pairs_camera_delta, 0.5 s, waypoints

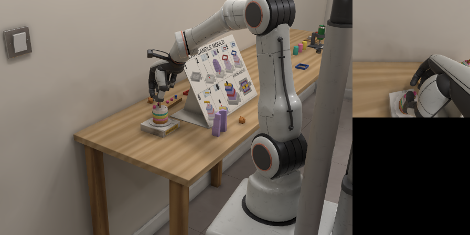R -83 -67 1587, -21 91 36, -32 -41 86, 6, tips 24 47 155, 25 87 157, 9 62 106, -14 57 93, -30 56 84. Base. Camera 744, 0 -90 -43

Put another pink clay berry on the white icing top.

position x=-31 y=-55 z=+57 rotation rx=-0.3 ry=+28.5 rz=+13.2 grip=-1 thumb thumb_x=+0 thumb_y=-1 thumb_z=+0 index index_x=+0 index_y=+0 index_z=+0 middle middle_x=+0 middle_y=+0 middle_z=+0 ring ring_x=+0 ring_y=+0 ring_z=+0 little little_x=+0 little_y=-1 little_z=+1
